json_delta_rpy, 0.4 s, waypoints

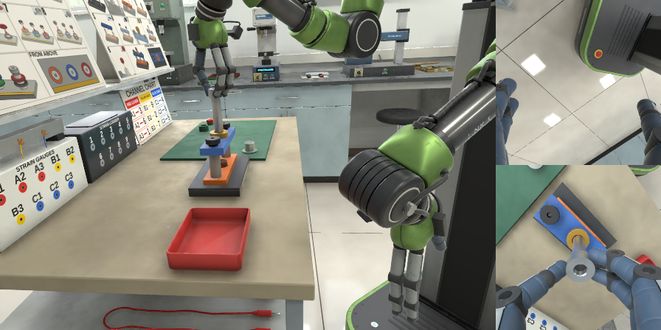R 540 -320 1012, 0 3 -100, -18 98 3, 21, tips 0 -19 144, 12 19 147, -12 19 146. L 418 115 740, -30 7 -95, -94 -19 28, 126, tips 0 75 145, 12 -74 147, -12 -74 147. Base. Camera 884 341 1114, -50 -79 -36, -83 55 -5

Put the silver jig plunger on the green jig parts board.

{"right": {"position": {"x": -13.8, "y": -39.1, "z": 36.5}, "rotation": {"roll": 0.1, "pitch": 0.2, "yaw": 0.0}, "grip": 0.05, "thumb": {"thumb_x": 0.0, "thumb_y": 13.8, "thumb_z": -5.0}, "index": {"index_x": 0.0, "index_y": -11.4, "index_z": -3.7}, "middle": {"middle_x": 0.0, "middle_y": -9.6, "middle_z": -2.9}}, "left": {"position": {"x": 0.1, "y": -0.1, "z": 0.0}}, "base": {"forward": 0.0, "left": 0.1, "turn_left": 0.0}}
